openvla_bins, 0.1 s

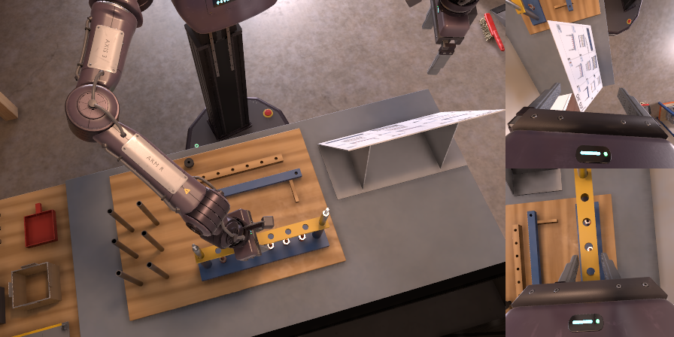R 20 178 1068, 44 24 87, 26 89 -38, 43. L 381 -261 900, 3 38 92, 6 -92 38, 110. Base. Camera 1216, -3 -39 -92

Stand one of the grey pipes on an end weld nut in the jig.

127 126 125 128 128 128 99 128 128 128 128 128 128 255 128 128 128
